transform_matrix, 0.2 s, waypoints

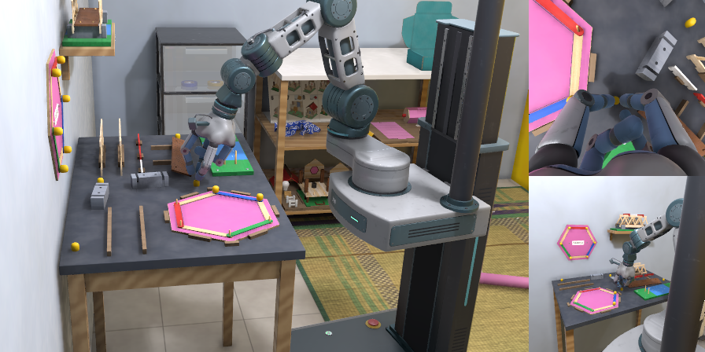R 480 -173 819, 32 -11 -94, -27 -96 2, 19, tips 0 -18 157, 20 0 157, 0 20 157, 24 0 98. Camera 903 1321 1442, -34 -86 -38, -93 35 4
matrix: 0.910 -0.269 0.316 0.480 -0.247 -0.963 -0.110 -0.173 0.334 0.023 -0.942 0.819; gripper: 0.019; thumb: 0.000 -0.018 0.157; index: 0.020 0.000 0.157; middle: 0.000 0.020 0.157; ring: 0.024 0.000 0.098

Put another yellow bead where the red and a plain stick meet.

matrix: 0.909 -0.277 0.313 0.484 -0.248 -0.960 -0.129 -0.172 0.336 0.040 -0.941 0.807; gripper: 0.020; thumb: 0.000 -0.018 0.158; index: 0.019 0.000 0.157; middle: 0.000 0.020 0.158; ring: 0.023 0.000 0.098
